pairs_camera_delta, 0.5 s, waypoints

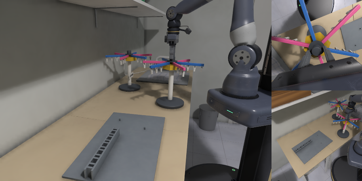R 207 -194 1059, 1 95 31, -34 29 -89, 44. Base. Camera 1178, 0 -95 -31

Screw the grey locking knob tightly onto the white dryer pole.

position x=+10 y=-38 z=-23 rotation rx=+4.5 ry=-35.1 rz=-8.4 | base forward=+0 left=+0 turn_left=+0.0
